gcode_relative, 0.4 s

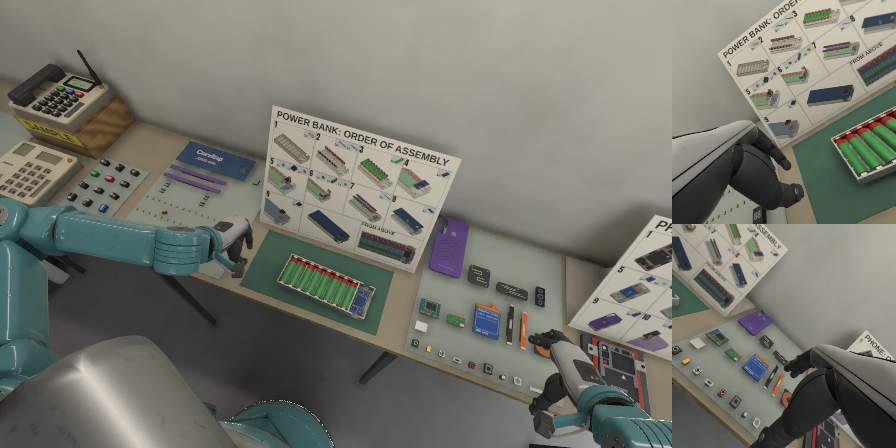R 400 -430 1006, 0 0 -100, 100 0 0, 96, tips 15 -12 123, 21 106 124, 4 106 125. L 458 172 947, 2 -13 -99, -99 -15 0, 14, tips 15 -25 125, 15 -63 126, 6 -44 74. Base. Camera 202 -95 1620, 50 13 -86, 33 -94 5

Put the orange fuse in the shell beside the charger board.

T2 G91 G1 X20.5 Y100.9 Z-3.0 A-2.3 B-1.2 C9.1 S5.3
T2 M100 (thumb) 0.1 -2.3 -0.5
T2 M100 (index) 0.3 -0.3 -1.0
